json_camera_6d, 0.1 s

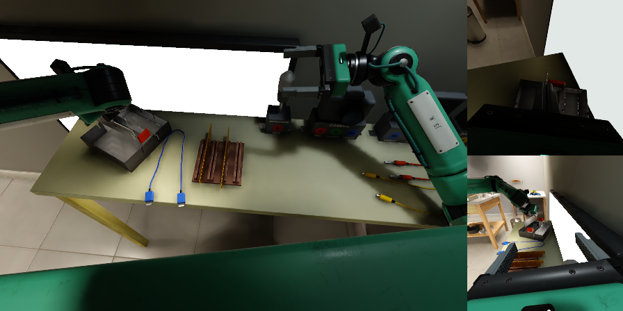R 124 -192 493, -98 -4 20, 12 -90 43, 110. L -386 -120 594, -65 7 76, 50 -71 49, 1. Camera 544, 0 -56 -83
{"right": {"position": [0.124, -0.192, 0.493], "rotation": [-0.165, -0.443, -0.881, 0.123, -0.896, 0.427], "gripper": 0.110}, "left": {"position": [-0.386, -0.120, 0.594], "rotation": [-0.577, -0.698, -0.425, 0.501, -0.713, 0.491], "gripper": 0.001}}

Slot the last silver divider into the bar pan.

{"right": {"position": [0.125, -0.192, 0.493], "rotation": [-0.165, -0.442, -0.882, 0.123, -0.896, 0.426], "gripper": 0.110}, "left": {"position": [-0.387, -0.113, 0.606], "rotation": [-0.578, -0.697, -0.425, 0.500, -0.714, 0.491], "gripper": 0.000}}
